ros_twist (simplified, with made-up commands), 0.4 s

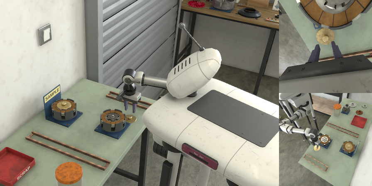R 646 -214 69, 2 -12 -99, 97 25 -1, 38. Base. Camera -379 978 1202, 53 -65 -55, -75 -66 6

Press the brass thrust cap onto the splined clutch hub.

twist: {linear: {x: 0.001, y: 0.000, z: -0.013}, angular: {x: 0.00, y: 0.00, z: 0.04}}
gripper: {position: 0.038}
cmd_vel: {linear: {x: 0.000, y: 0.000}, angular: {z: 0.000}}
